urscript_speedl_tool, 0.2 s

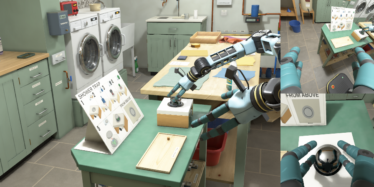R 149 586 1565, -62 75 23, 35 0 94, 42, tips 19 -29 131, 19 29 131, -19 34 131, -19 -33 131. L 170 322 713, -51 54 67, 68 -23 70, 112, tips 19 66 131, 19 -66 131, -19 -66 131, -19 66 131. Base. Camera 726, -1 34 94, 100 4 0

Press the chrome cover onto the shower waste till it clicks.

speedl(in_tool([0.037, -0.001, -0.039, 0.00, 0.00, 0.00]), a=5) # right
rq_move(157) # right
set_thumb([0.000, 0.000, 0.000]) # right
set_index([0.000, 0.000, 0.000]) # right
set_middle([0.000, 0.000, 0.000]) # right
set_ring([0.000, 0.000, 0.000]) # right
speedl(in_tool([0.001, 0.000, 0.002, 0.00, 0.00, 0.00]), a=5) # left
rq_move(0) # left
set_thumb([0.000, 0.000, 0.000]) # left
set_index([0.000, 0.000, 0.000]) # left
set_middle([0.000, 0.000, 0.000]) # left
set_ring([0.000, 0.000, 0.000]) # left
set_base([0.000, 0.000, 0.00])
